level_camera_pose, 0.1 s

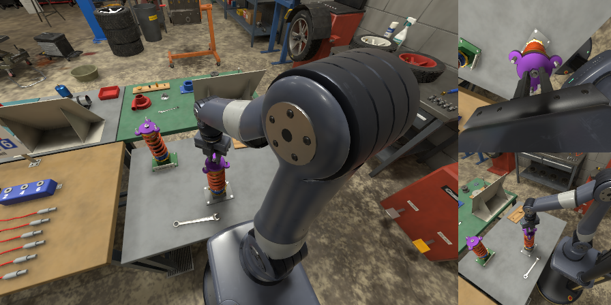R -54 509 369, -1 100 1, 93 1 -36, 21. Base. Head -16 52. Camera 801, 0 78 62, 100 0 0
R486627342499600501593501464021 B500500500 E500500

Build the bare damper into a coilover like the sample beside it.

R486627342499600501595501469012
